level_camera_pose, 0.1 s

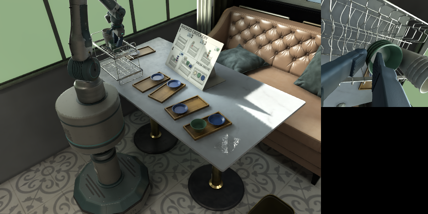R -343 750 1664, -21 93 30, -55 -37 75, 17. Base. Camera 1717, -4 62 79, 100 7 0
R414688666479593530445463575017 B500500500

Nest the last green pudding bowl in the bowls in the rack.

R414685666479593530445463575017
